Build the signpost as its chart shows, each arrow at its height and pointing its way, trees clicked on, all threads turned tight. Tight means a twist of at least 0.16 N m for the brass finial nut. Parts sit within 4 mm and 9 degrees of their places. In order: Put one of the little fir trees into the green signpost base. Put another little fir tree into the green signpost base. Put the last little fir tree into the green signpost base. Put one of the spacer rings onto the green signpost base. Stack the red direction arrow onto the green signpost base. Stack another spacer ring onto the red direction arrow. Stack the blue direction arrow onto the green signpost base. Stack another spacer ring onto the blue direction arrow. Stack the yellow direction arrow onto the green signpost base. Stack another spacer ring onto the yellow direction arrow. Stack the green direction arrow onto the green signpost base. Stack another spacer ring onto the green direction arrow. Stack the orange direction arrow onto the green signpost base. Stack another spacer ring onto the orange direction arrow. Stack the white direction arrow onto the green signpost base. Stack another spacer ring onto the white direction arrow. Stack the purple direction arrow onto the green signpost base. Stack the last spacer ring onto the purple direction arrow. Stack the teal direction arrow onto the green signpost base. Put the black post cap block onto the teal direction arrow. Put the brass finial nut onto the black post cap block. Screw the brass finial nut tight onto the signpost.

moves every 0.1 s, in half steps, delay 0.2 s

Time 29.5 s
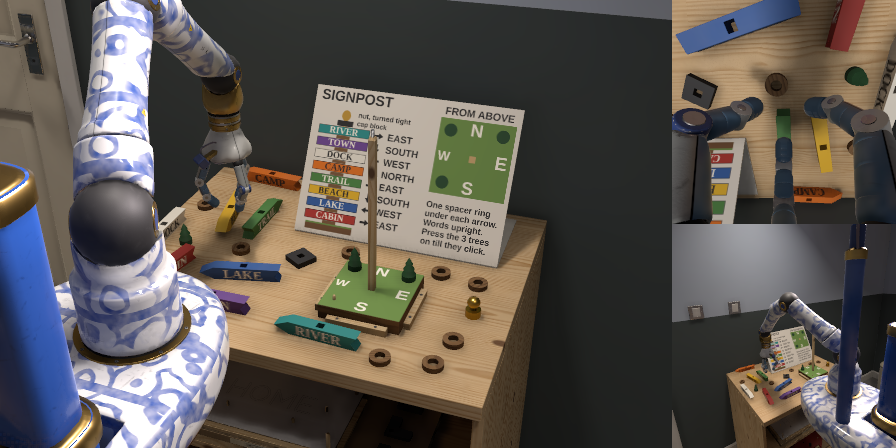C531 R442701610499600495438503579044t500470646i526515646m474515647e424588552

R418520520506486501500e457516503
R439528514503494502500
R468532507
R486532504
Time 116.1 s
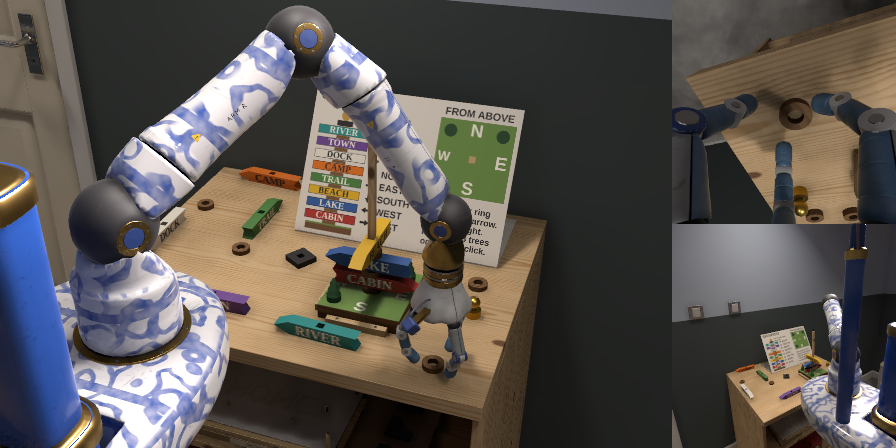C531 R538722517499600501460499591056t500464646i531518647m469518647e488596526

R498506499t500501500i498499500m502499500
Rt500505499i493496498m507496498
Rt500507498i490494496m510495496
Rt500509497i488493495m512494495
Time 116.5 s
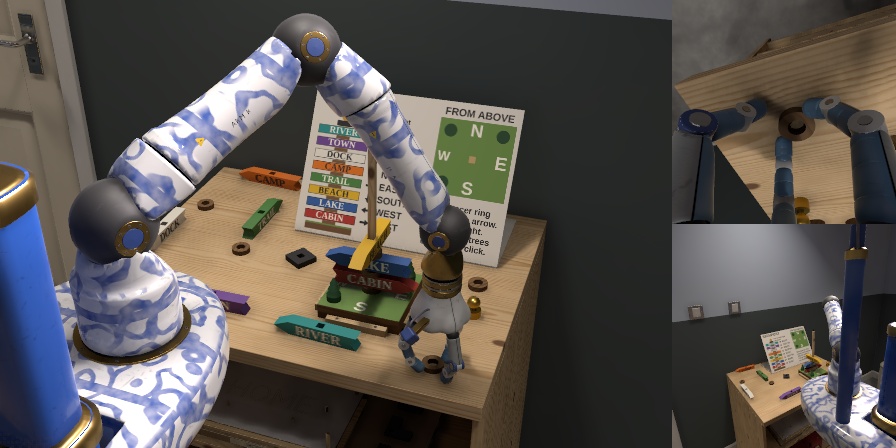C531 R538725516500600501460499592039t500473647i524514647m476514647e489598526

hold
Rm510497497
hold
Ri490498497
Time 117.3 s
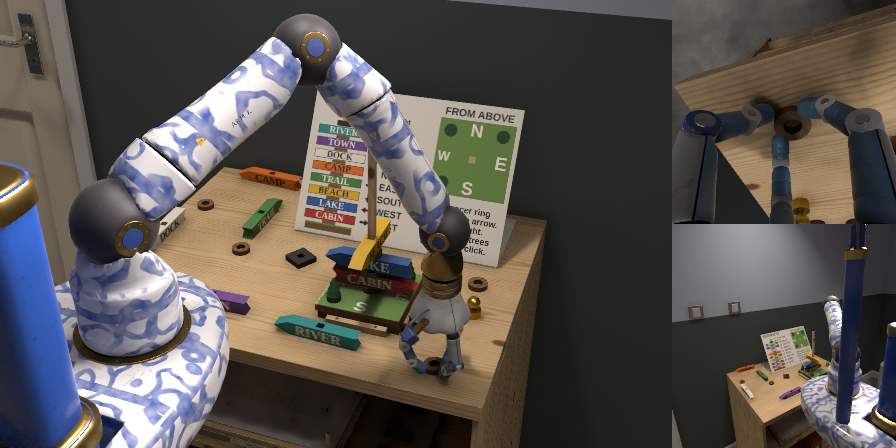C531 R538725516500600501460499592029t500481643i522510645m477509645e489598526

R500484500
R499464502
R498438503e469466506
R497416505500496500500e459454504
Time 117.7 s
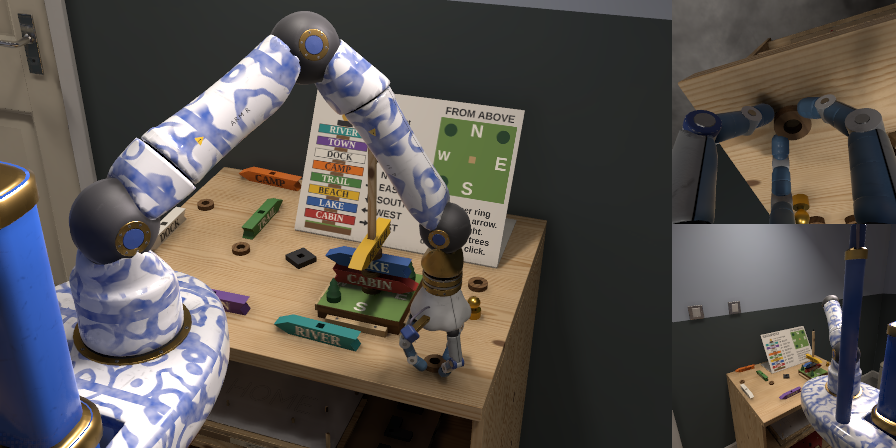C531 R538723517500600501460499591029t500481643i522510646m477509645e489597526

R496404511499486502500e454446497
R494400515501480503500e452446491
R493400517501478503500
R489400519501476503500
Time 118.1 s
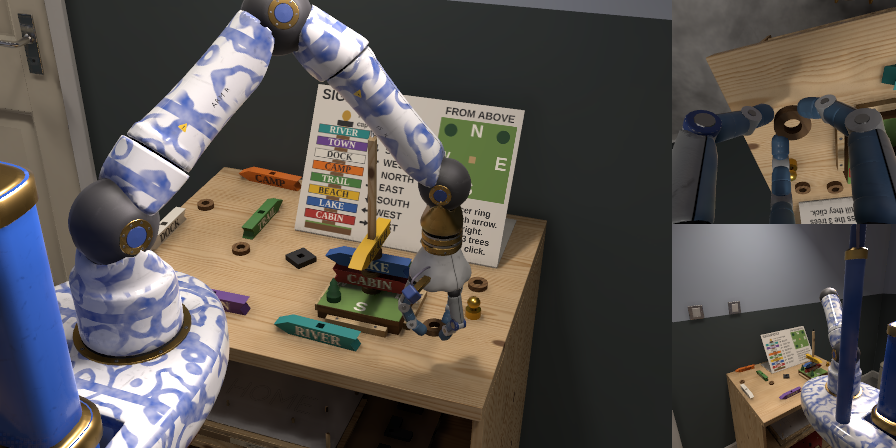C531 R537704518500600501453499588029t500481643i522510646m477509645e480587526

R488400521501476503500
R488400525501476503500
R488400530499476502500
R485404531499476502500e459472484
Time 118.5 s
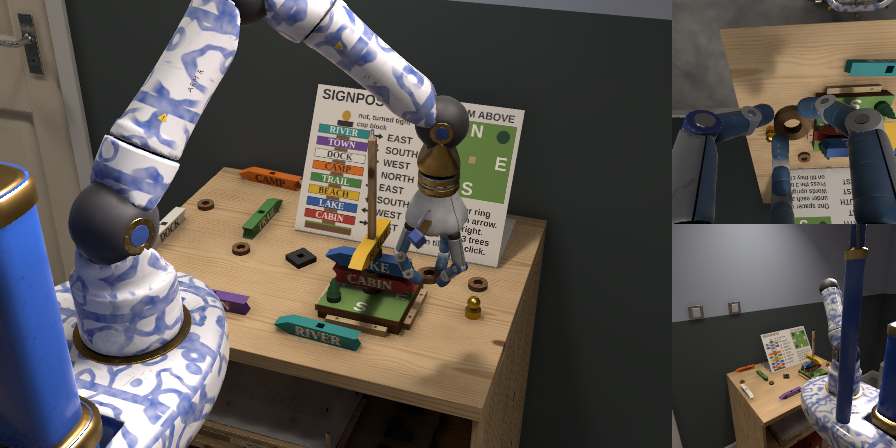C531 R535682523499600502439498579029t500481643i522510646m477509645e469575522

R483406534501476503500e462476486
R483406539501476503500
R481408542501476503500
R479410546501476503500
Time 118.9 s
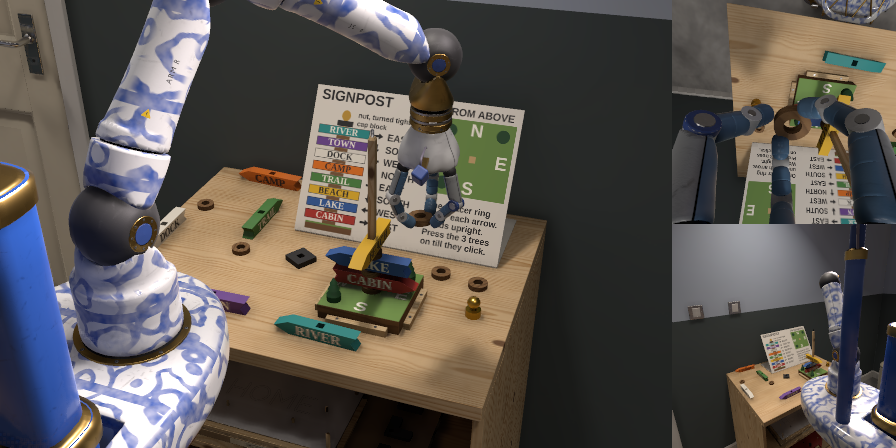C531 R531661530498600502425497566029t500481643i522510646m477509645e459567517

R475414553501476503500
R471420559501474503500
R469430567501476503500
R465440574501476503500
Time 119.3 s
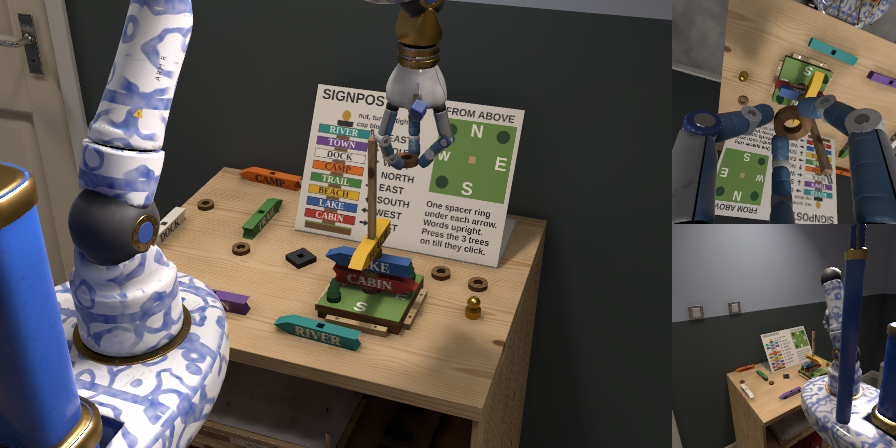C531 R526641541497600502415496552029t500481643i522510646m477508645e453563513

R464458576501480503500
R466476573502488501500
R473494556502494501500
R483506534
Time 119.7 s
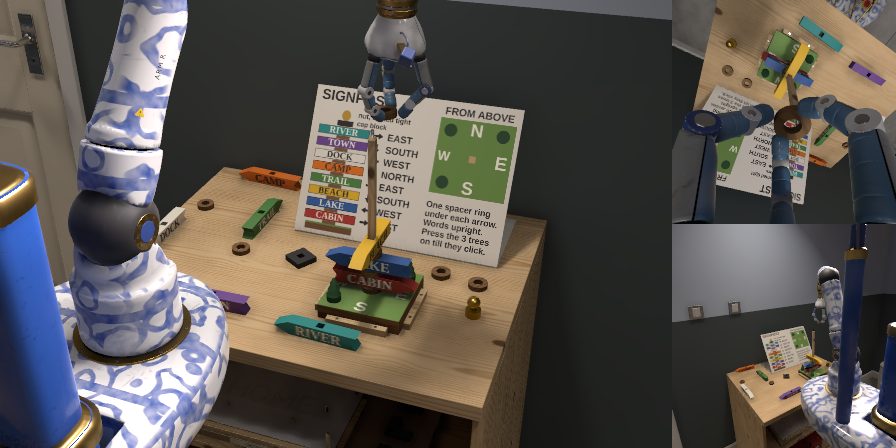C531 R518630557495600502407495538029t500481643i522510646m477508645e450563515

R492508518
hold
hold
hold
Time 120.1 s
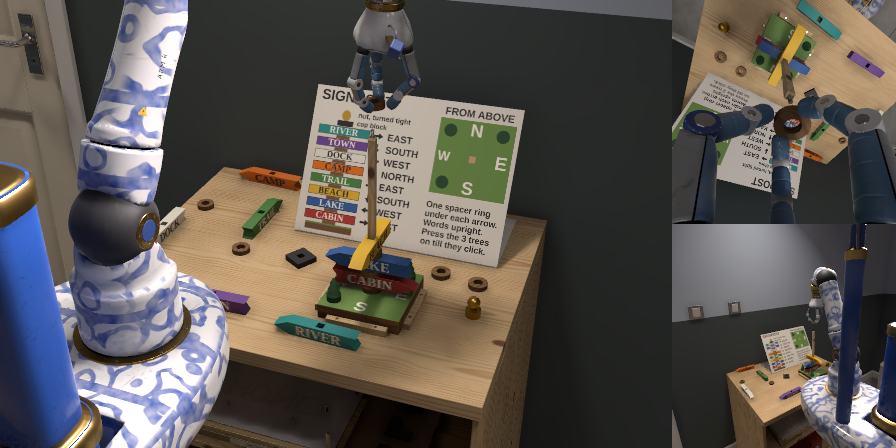C531 R515631563495600502407495536029t500481643i522510646m477508645e449564518

hold
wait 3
R498508499501500503500
R497518501
R499528502501500503500
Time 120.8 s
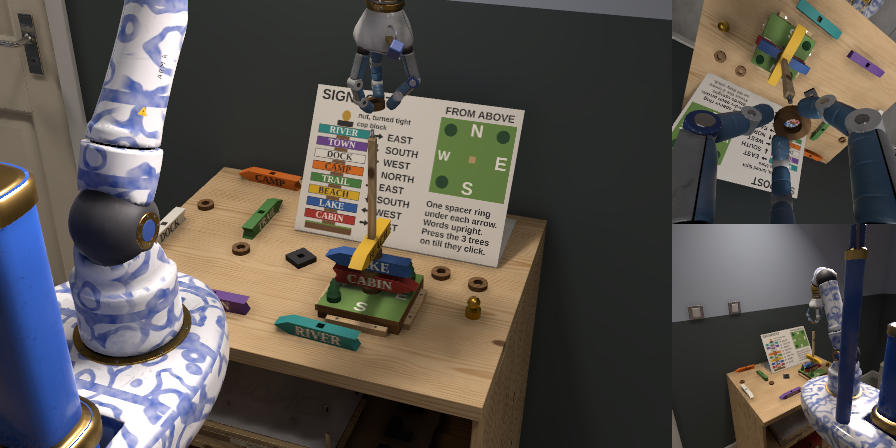C531 R515631563495600503407494536029t500481643i522510646m477508645e449564518

R499534502e499506511
R500536500
R498538499
R500538500
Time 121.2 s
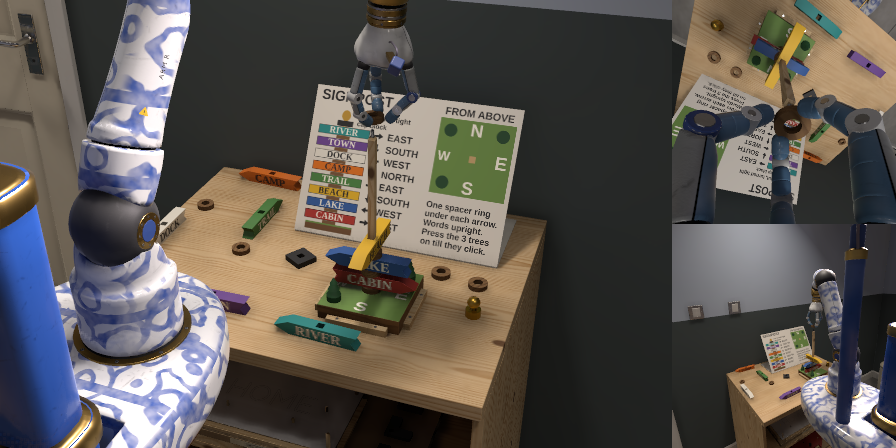C531 R514638564493600503407492536029t500481643i522510646m477508645e450565519

R500538500502500501500
R500540500504500509500
R503540499506500517500
R505542498510500524500
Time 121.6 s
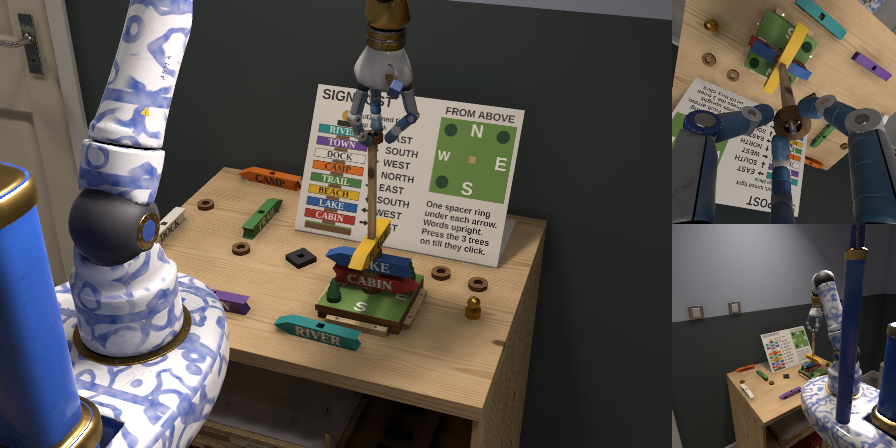C531 R514646564491600504407491536029t500481643i522509645m477508645e450566520

R504544497512500527500
R504546497513500530500
R503550499511500529500
R503564499509500521500
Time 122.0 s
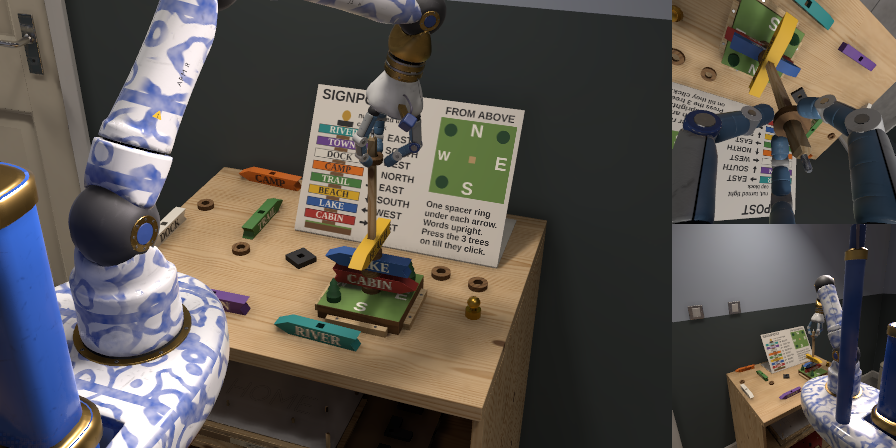C531 R515656563473596511411471534029t500481643i522509645m477508645e459571523

R503580499505500512500e536536522
R501590498502500505500e527536525
R500592500e524534523
R500584500e521532519
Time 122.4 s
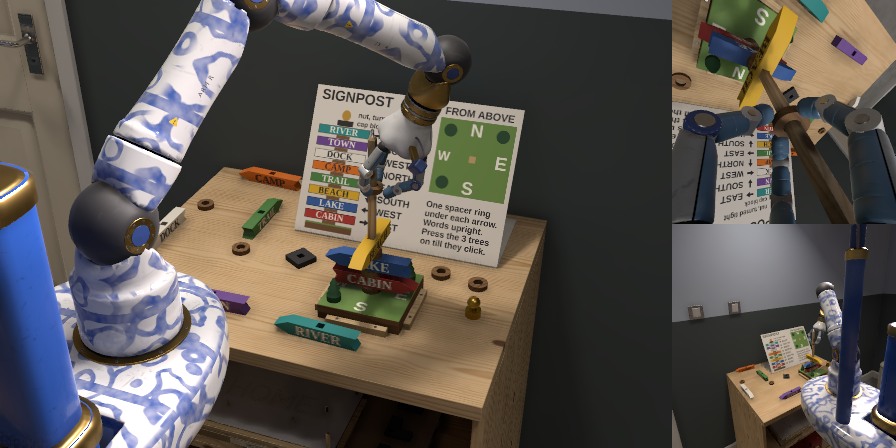C531 R515671563460590515416457532029t500481643i522509645m478508645e470579527

R498576499m509499497e518530517
R500554500t500497501i494500498m505501498e512522511
R500532500t500491502i501504500m499505500e508514507
R500514500t500487503i506507501m494507501e503506504
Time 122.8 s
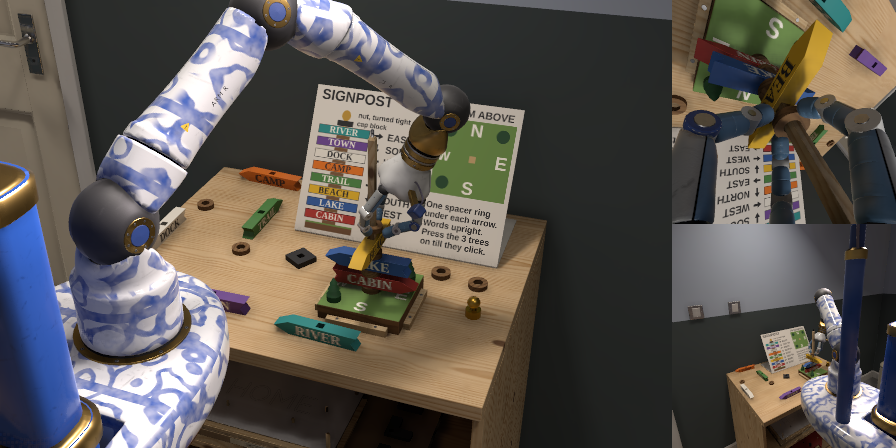C531 R515689563459590515416456533029t500481643i522509645m477508645e475587532

Ri506507501m494507501
Rt500494501i506506501m494506501
Ri505504501m495505501
Rm497503501
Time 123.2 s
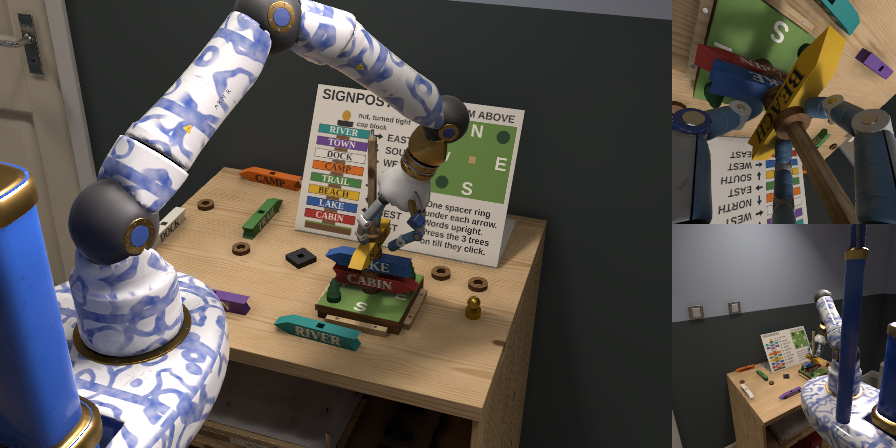C531 R515692563460590516416457533046t500468646i527516646m473515646e477589532

Ri500499500m500500501
hold
Rm502498500
R501498498i499499500
R510488494
R521478487
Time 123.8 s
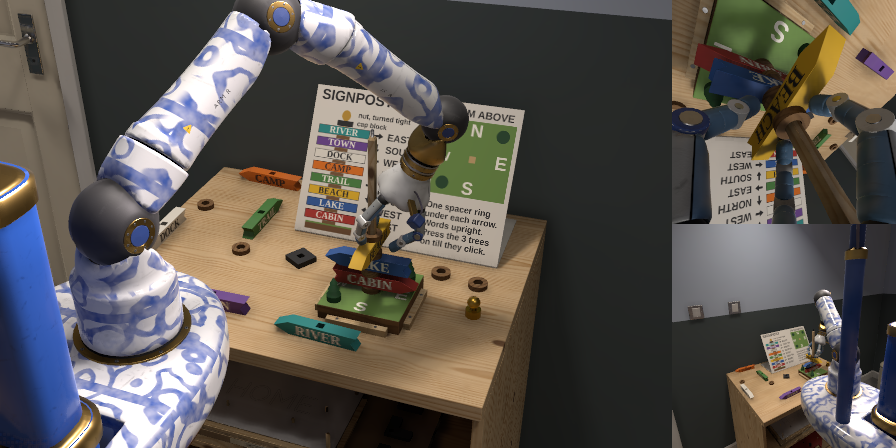C531 R515692563460590516416457533051t500467646i529517647m471517647e476589533

R530472471
R530468450t500498500i501501500m498501500
R515468428501500498500
R497470416502500497500
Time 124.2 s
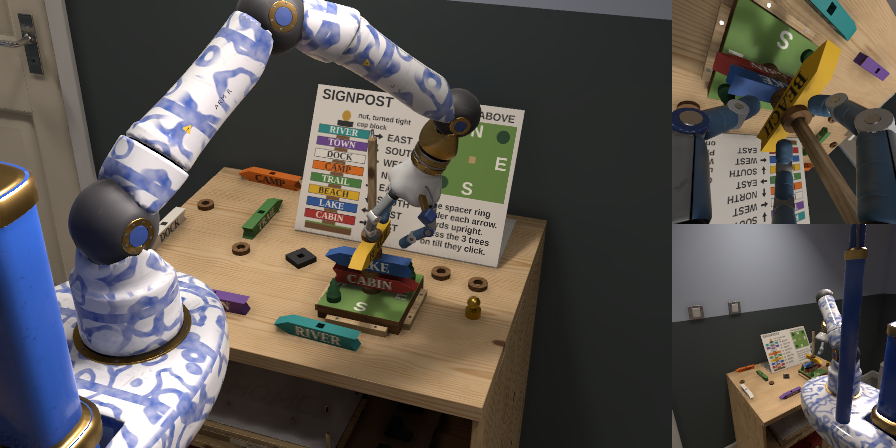C531 R520687559460590516416457533050t500467646i529516647m471517647e478588530

R478476425500500496500e472456468
R461482443499500493500e458454476
R441488471500500491500
R425490495500500491500
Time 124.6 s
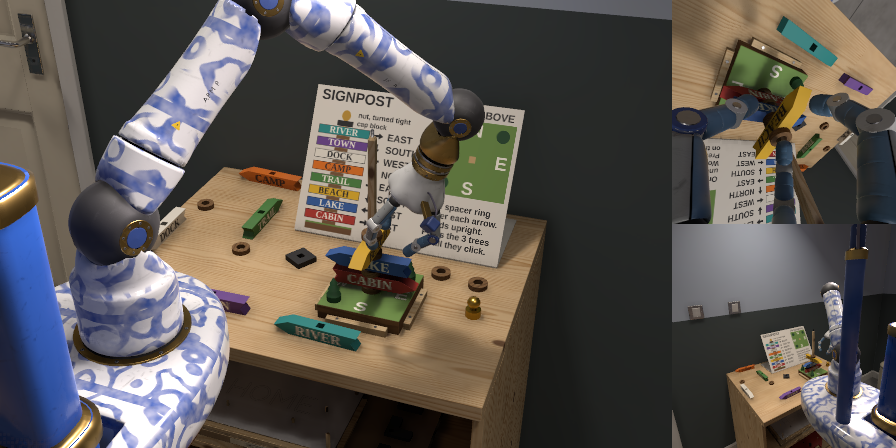C531 R518682542463591517415460533054t500465646i530517647m470518647e475580522

R411494519501500489500
R405498538501500489500
R407500551500500488500
R414504559501502487500
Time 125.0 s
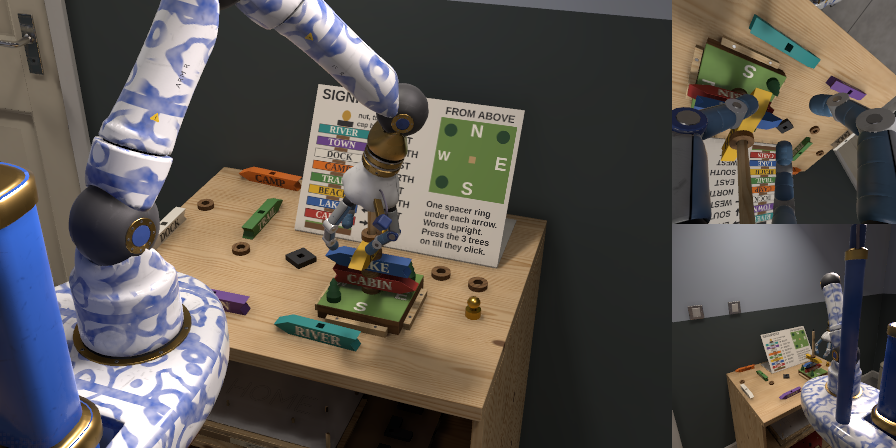C531 R501680543471594519412466533054t500465646i530517647m470518647e461569517

R418506568502502488500
R422508573502500488500e450490507
R428512579502500488500
R432514584502502488500
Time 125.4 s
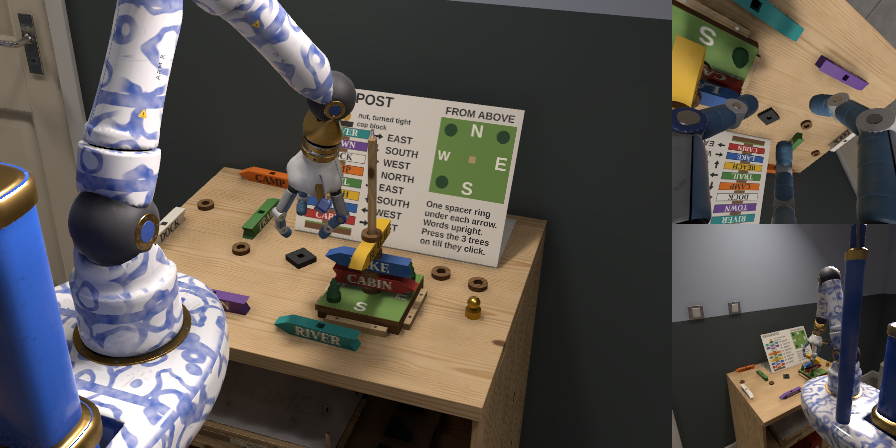C531 R482681557481596520409475534054t500465646i530517647m470518647e448562514

R440516586505502487500
R447518590505502487500
R454522594502500488500
R459524597502500488500
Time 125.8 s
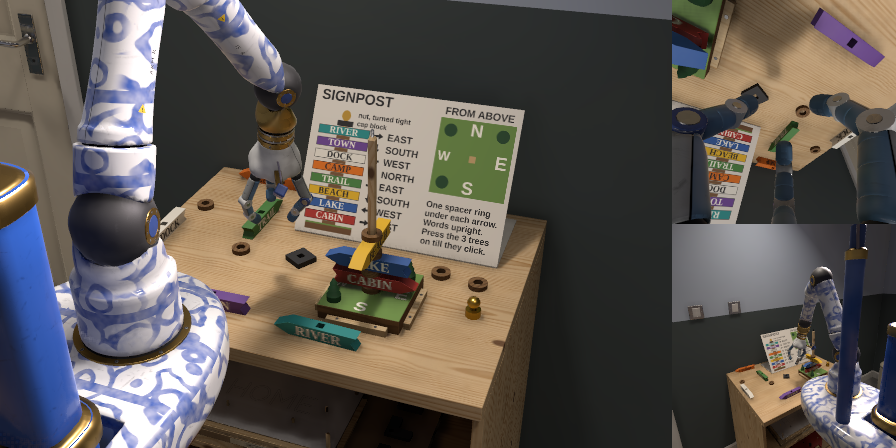C531 R468685575491597521407484534054t500465646i530517647m470518647e439563519

R464524597505502487500
R467526599505502487500e453542563
R474530600505502487500e449552566
R477532602503500486500
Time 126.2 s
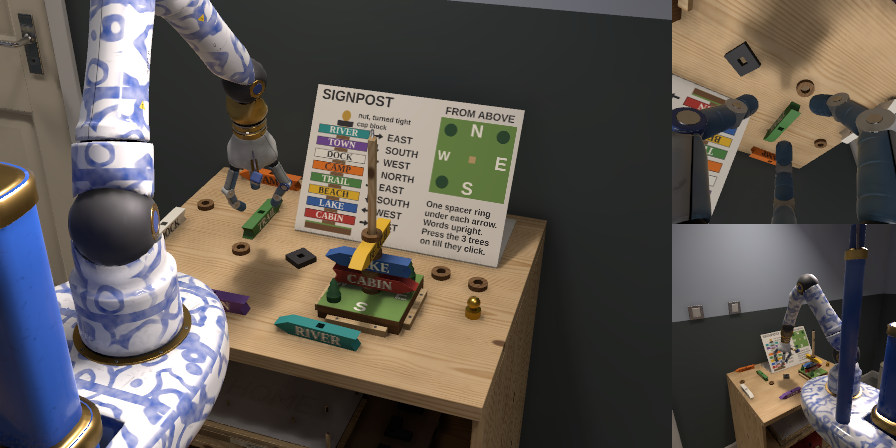C531 R459690596500597522407492535054t500465646i530517647m470518647e432569532

R482534598503500486500
R484538594505502487500
R485546583504502489500
R490548568504500493500
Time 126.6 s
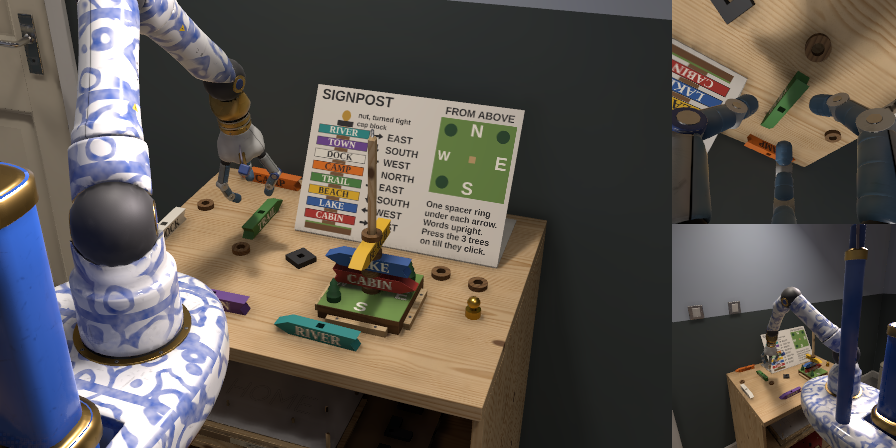C531 R454698618510597523406501535054t500465646i530517647m469518647e421582546

R496542539
R503534515
R504518505
hold
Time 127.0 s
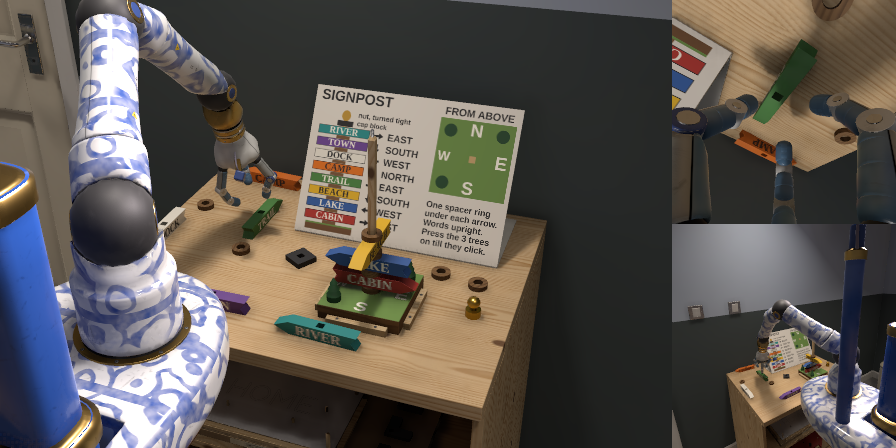C531 R452708630514596525407505535054t500465646i530517647m469518647e417596556

hold
hold
hold
R500514500
R500528500
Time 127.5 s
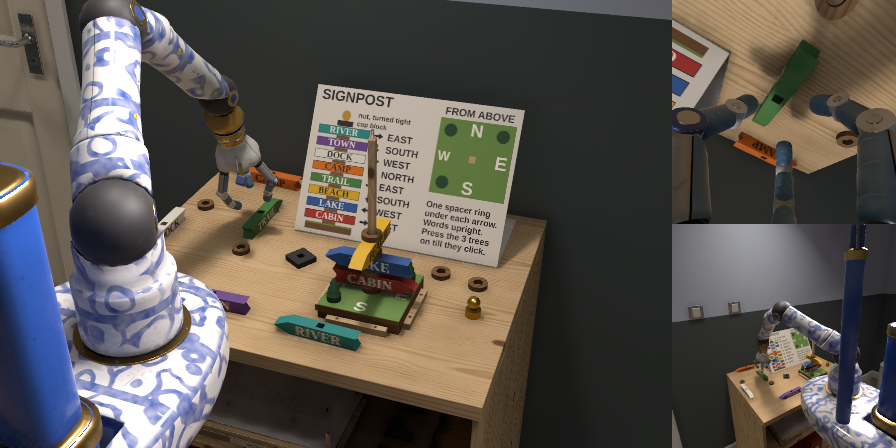C531 R452709630514596525407504535054t500465646i530517647m469518647e417597557

R502540501
R503546499
R501544498
R500534500t500502500i497498500m503498500e493526512
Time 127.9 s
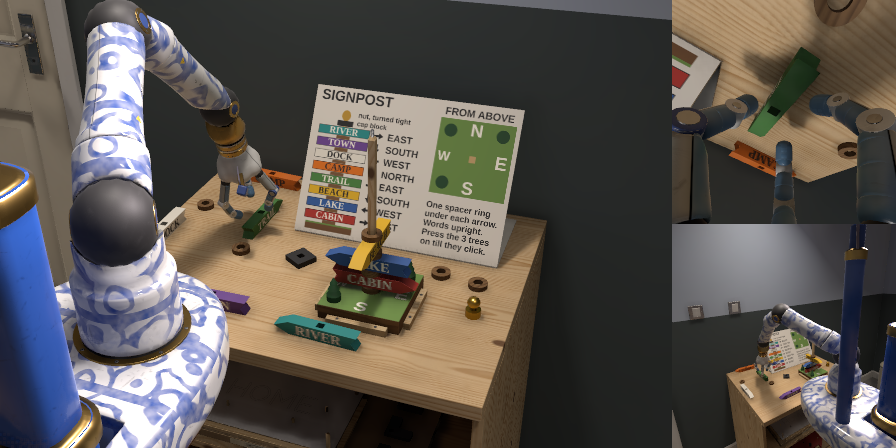C531 R452716630514596525407505536054t500465646i530517647m469518647e418601559

R500522500t500508500i493496500m508495500e492518507
R498514499501500498500t500512500i490494500m511493500e498510503
R500508500t500512500i489494500m511493500
R500506500t500512500i489494500m512493500
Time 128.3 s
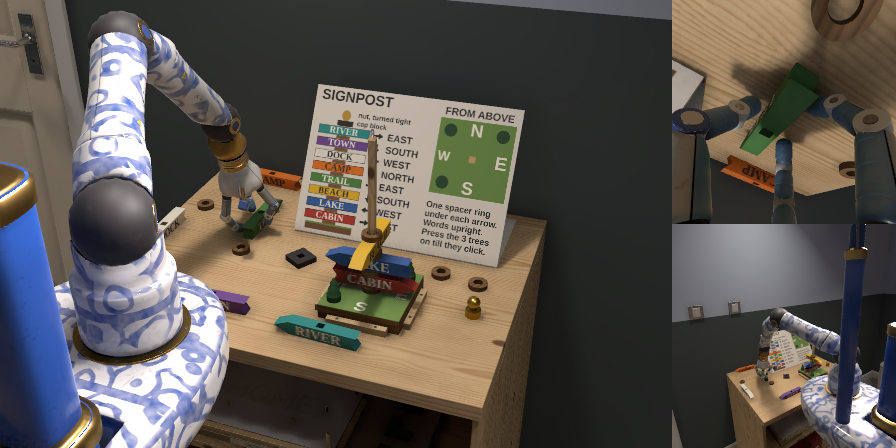C531 R452723630514596525407505536044t500470647i526515647m474515647e418606561

R500504500t500501499i496497499m502499499
R500504500t500511495i490492494m511492493
R500504500t500520489i481485486m521485485
Rt500527485i475482481m526482480
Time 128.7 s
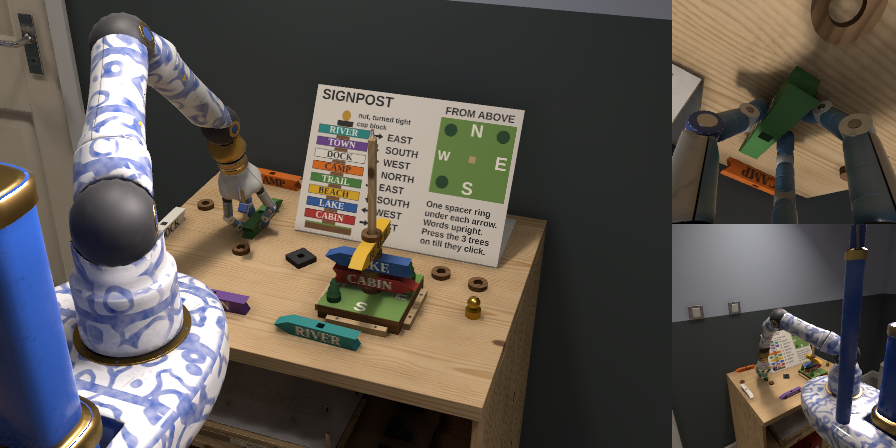C531 R452724630515596526407505536029t500475648i517512647m482512647e418607561

Rt500527485i482482485m518482485
Rt500529484i489481489m511481489
Rt500527486m510480490
Ri491480490m509479490
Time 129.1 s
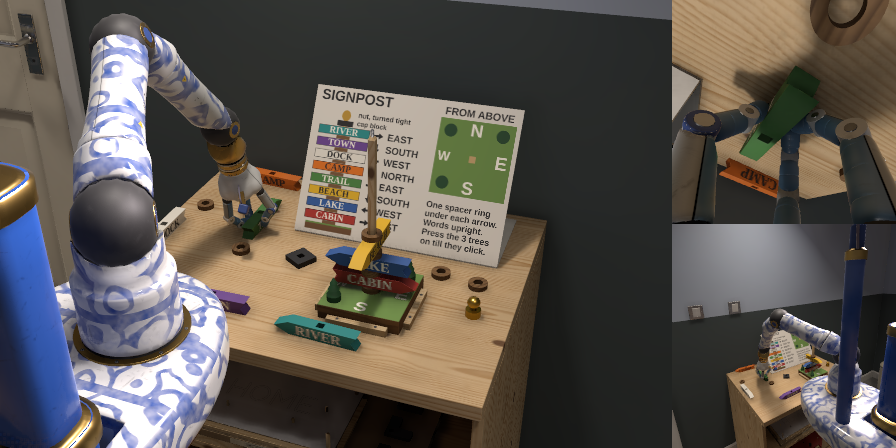C531 R452724630515596525407505536016t500477646i506511641m494511641e418607562

R501498498
R501486498i483484485m517483485
R501466498
R505436496
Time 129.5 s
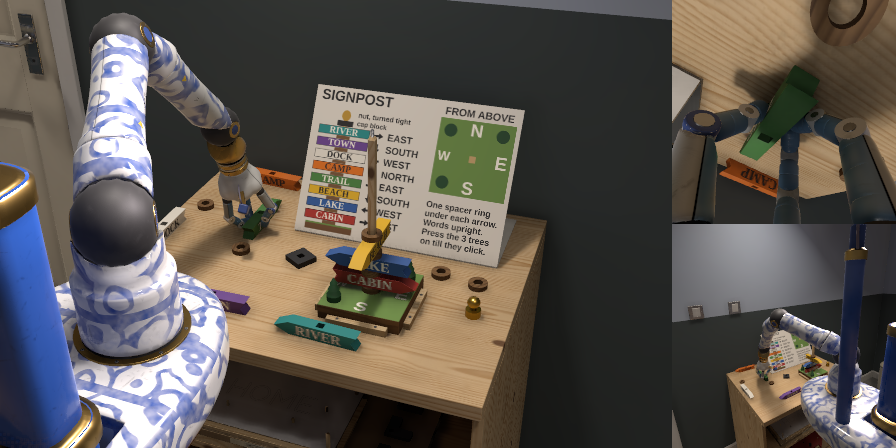C531 R452724630515596525407505536015t500476646i506510642m495510642e418607562

R510412490
R518396480
R526392474497502501500
R531392469496510503500e495438456
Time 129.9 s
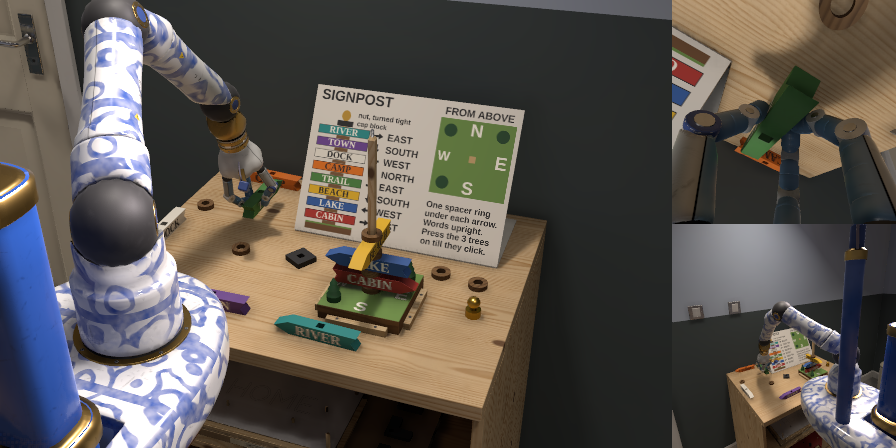C531 R454708629515595526407505536015t500477646i506511642m495511642e418598557

R534394469496522503500
R535394467494540506500
R541396464493556508500
R547398462493562508500
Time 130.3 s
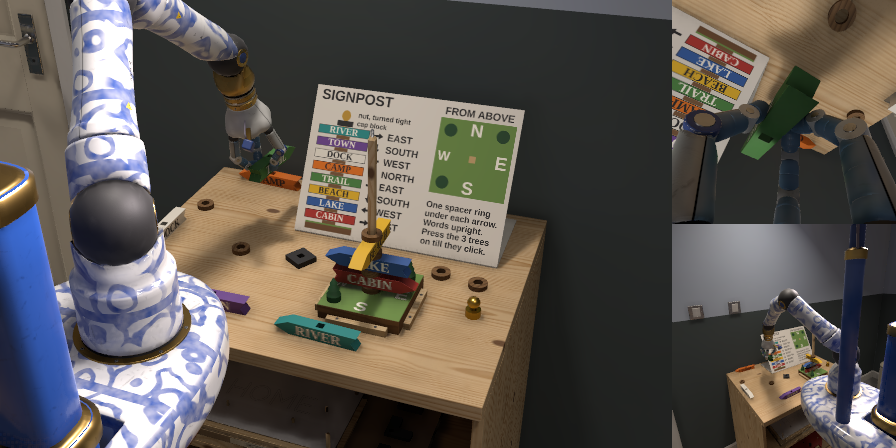C531 R461685622516596523411504546015t500477646i506511642m495511642e418584547

R547400462493564505500
R553404459494564503500e498494492
R557408456496564500500
R560412454495566497500
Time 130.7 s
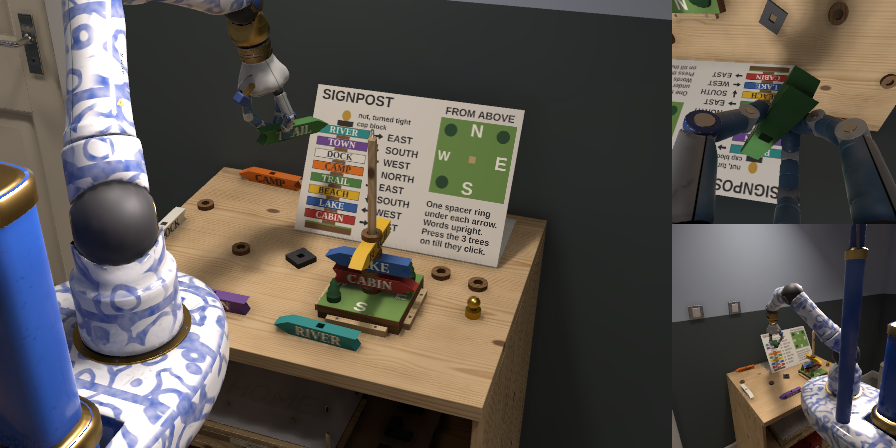C531 R471663613518598510441502581015t500477646i506511642m495511642e417578542

R566416448495566497500
R569426443496564495500
R570432434495564493500
R566442427496564491500e517506507
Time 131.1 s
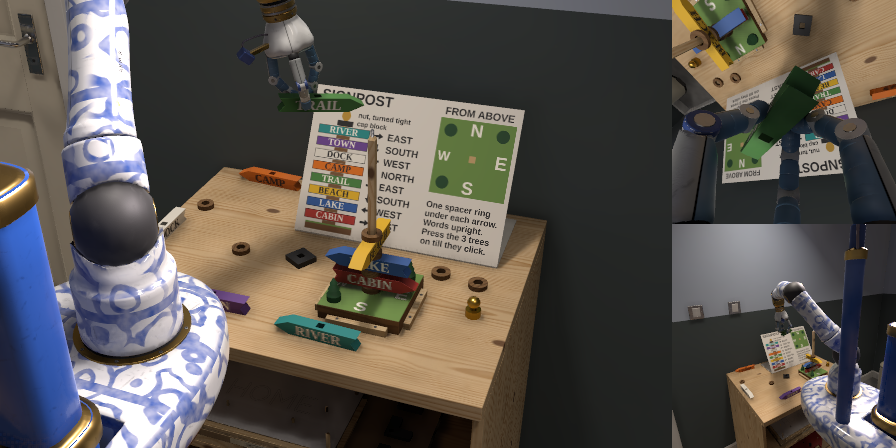C531 R484644602521598498486505599015t500477646i506511642m495511642e419577541

R566450420497560489500e513504505
R563464421496542491500
R556482428497522494500
R541498447499510497500
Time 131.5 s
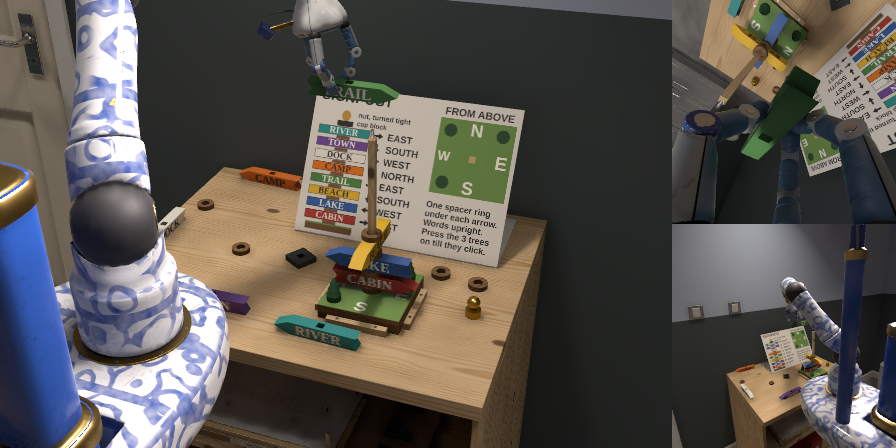C531 R499632586524596486530507595015t500477646i506511642m495511642e423577541

R527506469
R512506486
hold
hold
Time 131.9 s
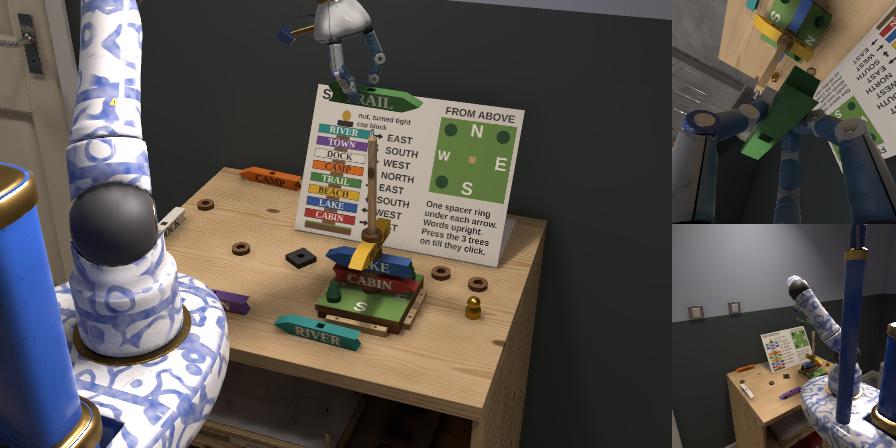C531 R507632576524596484537507593015t500477646i506511642m495511642e426574538

R499506486499500497500
R500514472
R497520469499502497500
R498524471499502497500
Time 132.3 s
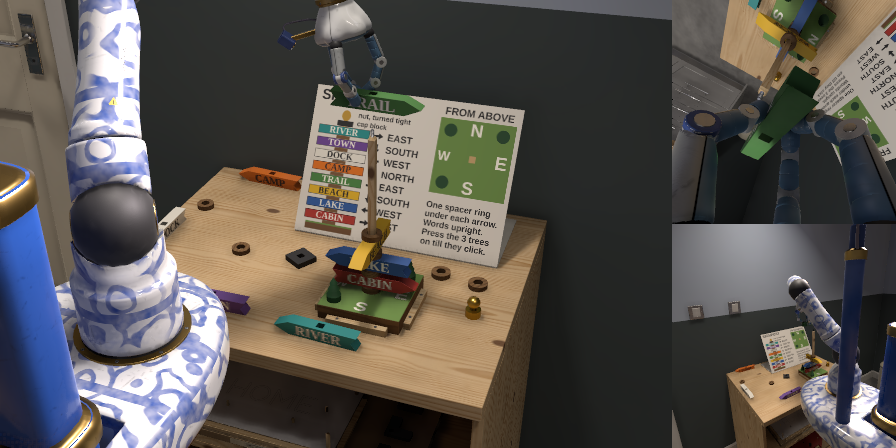C531 R507633573525595483537506593015t500477646i506511642m495511642e425574538

R498528483
R499528493e490504506
R501532498e491508511
R500538500e494510510
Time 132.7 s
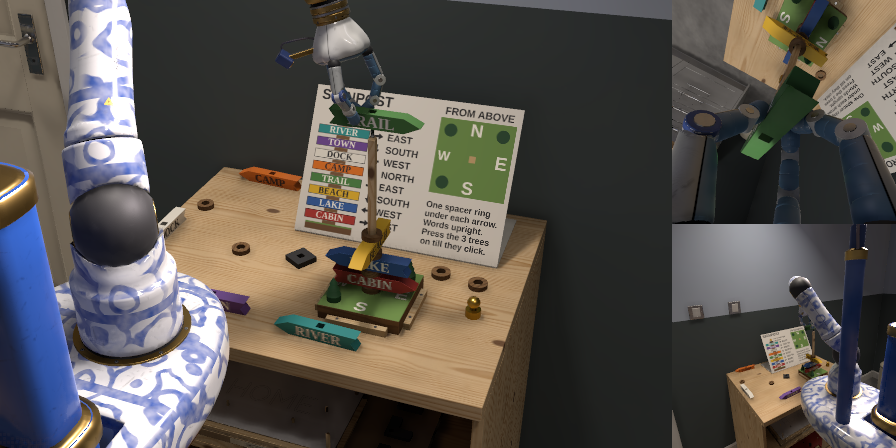C531 R507639568526595483538506592015t500477646i506511642m495511642e422572535

R500550500
R500564500
R500580500
R500594500
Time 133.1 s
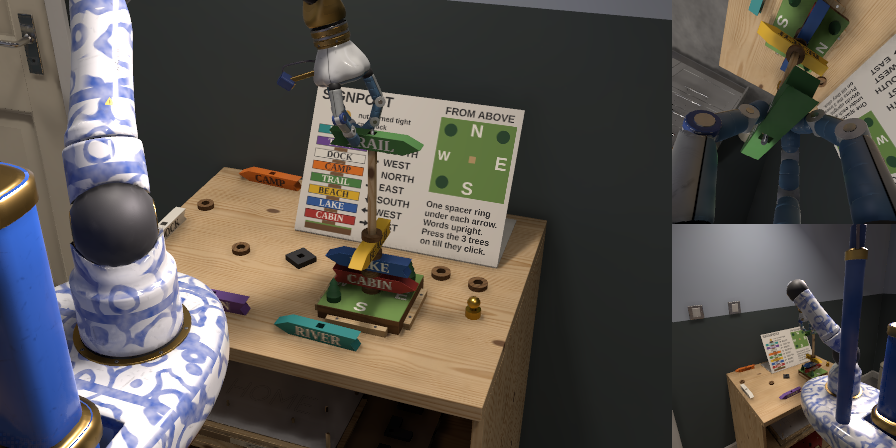C531 R507649568526595483538506592015t500477646i506511642m495511642e421575538

R500600500501500498500e502532533
R498598499e503536536
R498592499e507534532
R500584500t500521490i487488489m514488489e512530527
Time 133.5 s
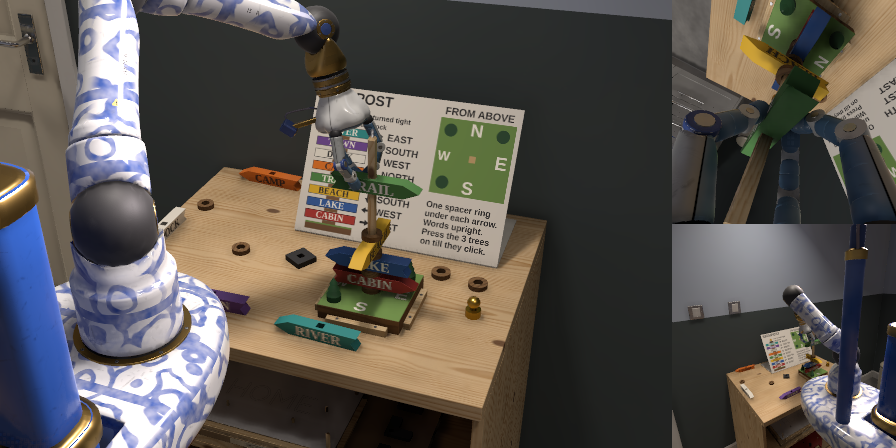C531 R507670568527595482539506592015t500477646i506511642m495511642e422580544

R500564500t500507497i495495497m505495497e512524520
R500538500t500499500i501500500m499500500e508514511
R498514499t500499500m499500500e503504504
R498504499t500499500i501501500m498501500
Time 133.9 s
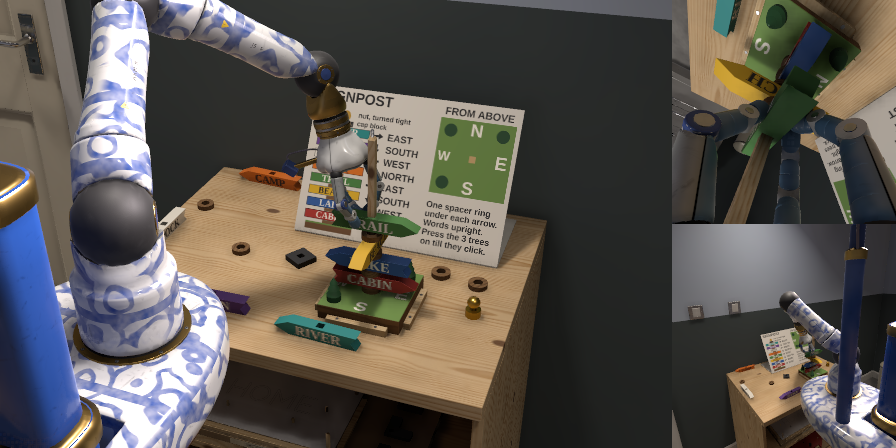C531 R507686568527595482539506592017t500476646i507511642m495511642e424587551

Rt500499500i502501500m498501500
Rt500495500i508503501m492503501
Rt500488500i519507503m480507503
Ri519506503m479506503
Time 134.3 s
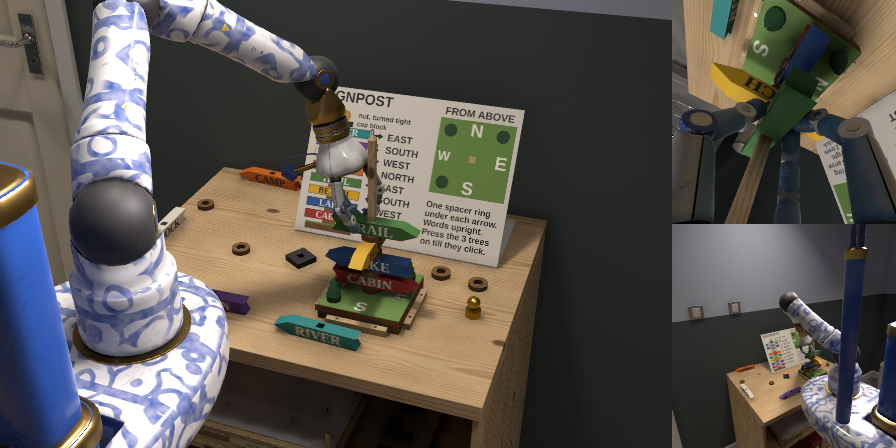C531 R507687568527595483539506592022t500473647i509512642m492513643e425588551

Rt500495500i515504503
Rm492501502
R500496500i504500501m496500501
R494484503
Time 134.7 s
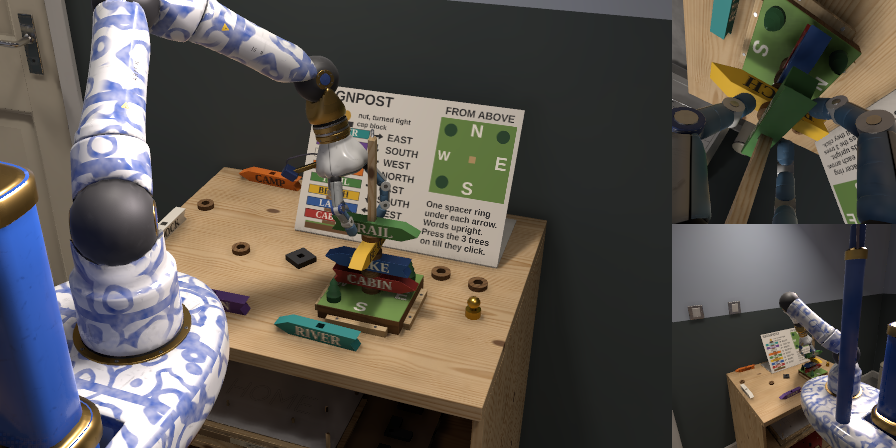C531 R507687568527595483539506592053t500463647i528518646m472518646e425588551

R487470511
R477462528499494502500
R467462550497484505500
R461470570492462509500
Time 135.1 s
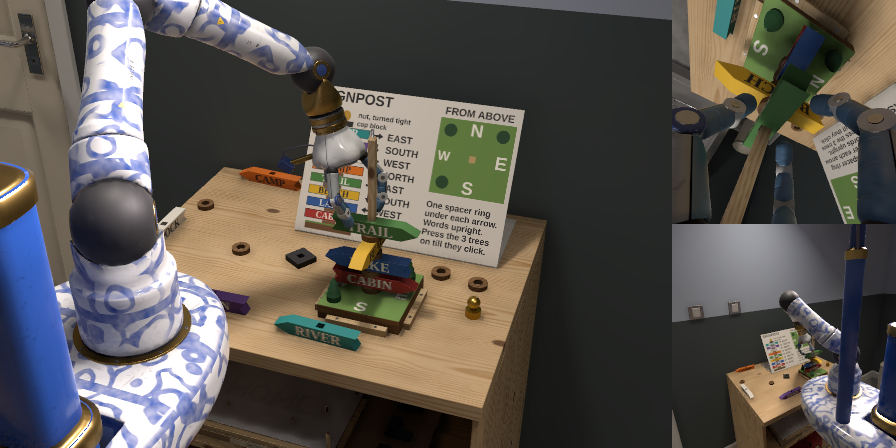C531 R505683570527595483538506592056t500463647i530518646m469518647e423586550

R458482582490440513500e499498497
R455492585489430515500e506500501
R448498583489426515500e510502503
R443504580491426516500e508502502
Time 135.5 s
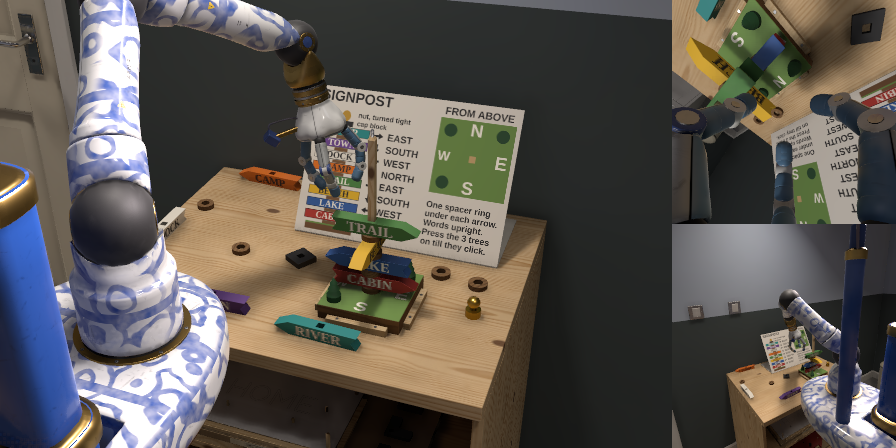C531 R496677586525596486503513599056t500463647i530518646m469518647e421585549

R438508578492424514500e507504504
R431512569493426512500e501504503
R425514563494426510500e496504503
R422518557494426510500e495502502
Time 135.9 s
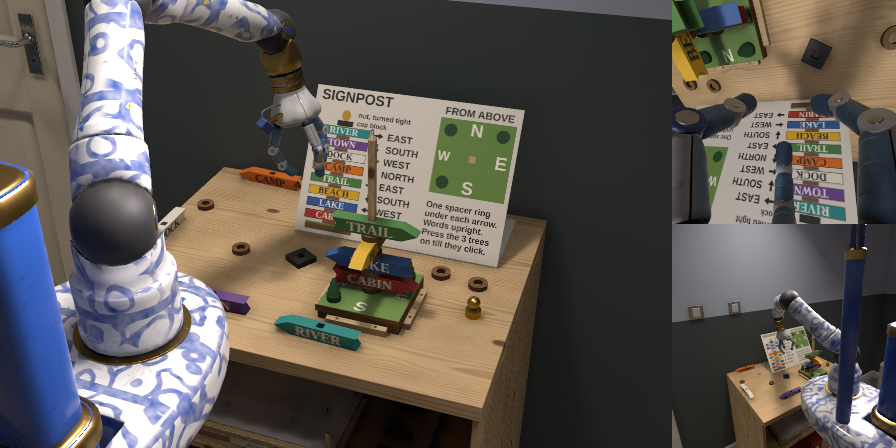C531 R482678603521597492448518584056t500463647i530518646m469518647e422586550

R418522552495424509500e494504503
R417524550496424507500e492506502
R419524546496426507500e493508505
R418526548497424505500e492514509
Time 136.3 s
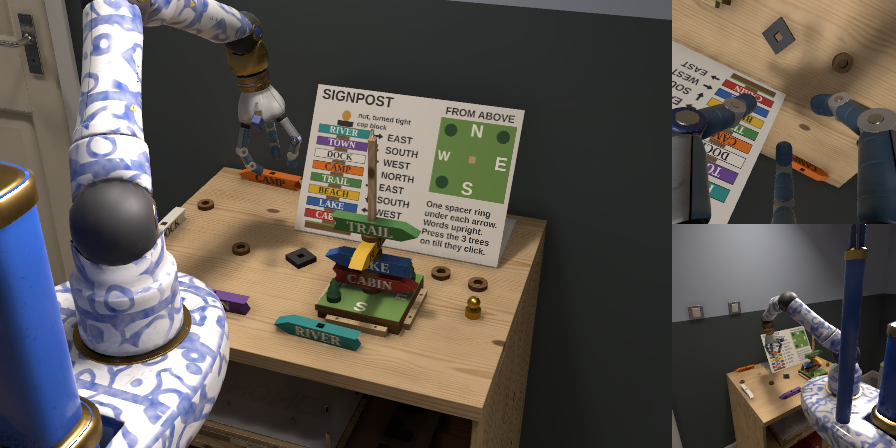C531 R465683616517599498410516541056t500463647i530518646m469518647e421587550

R421530550498426503500e495520513
R425530556498426503500e498528520
R431530562499424502500e501538526
R438534569502424501500e504548530
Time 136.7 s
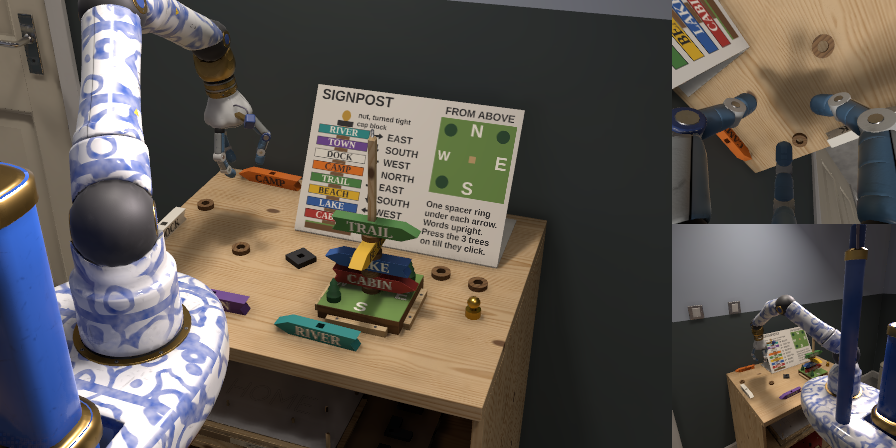C531 R447689627513599504402514484056t500463647i530518646m469518647e419591553

R443536573503424499500
R448538576503426499500
R455542576504426497500
R466548564504438497500
